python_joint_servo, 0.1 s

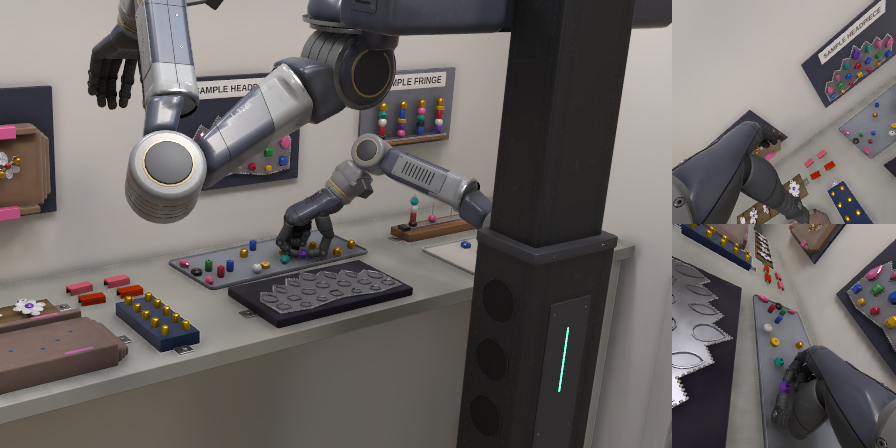R joints -36 12 14 90 23 -71 -42, 427 42 824, 2 5 -100, 47 88 5, 5, tips 18 32 105, 18 60 107, 7 43 71, -10 40 63, -21 39 57. L joints 91 69 -43 116 79 -104 10, 355 402 1149, 0 0 -100, -100 0 0, 96, tips 15 12 123, 21 -106 124, 4 -106 125, -13 -107 122, -28 -104 102. Torso joints 625. Base. Camera -941 947 1434, 77 -55 -31, -57 -82 6
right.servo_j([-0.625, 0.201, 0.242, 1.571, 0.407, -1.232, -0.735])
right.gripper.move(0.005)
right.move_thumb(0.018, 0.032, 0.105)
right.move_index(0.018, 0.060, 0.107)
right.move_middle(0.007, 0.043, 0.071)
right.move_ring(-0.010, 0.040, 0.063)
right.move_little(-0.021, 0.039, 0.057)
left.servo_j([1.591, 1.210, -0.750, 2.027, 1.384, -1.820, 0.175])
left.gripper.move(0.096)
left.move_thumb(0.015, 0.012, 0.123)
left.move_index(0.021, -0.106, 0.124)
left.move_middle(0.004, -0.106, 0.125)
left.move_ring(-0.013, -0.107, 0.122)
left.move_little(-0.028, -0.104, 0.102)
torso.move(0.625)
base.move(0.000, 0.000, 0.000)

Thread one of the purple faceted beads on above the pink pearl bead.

right.servo_j([-0.601, 0.208, 0.253, 1.653, 0.407, -1.316, -0.710])
right.gripper.move(0.000)
right.move_thumb(0.018, 0.035, 0.105)
right.move_index(0.019, 0.057, 0.106)
right.move_middle(0.007, 0.043, 0.068)
right.move_ring(-0.010, 0.040, 0.061)
right.move_little(-0.020, 0.040, 0.055)
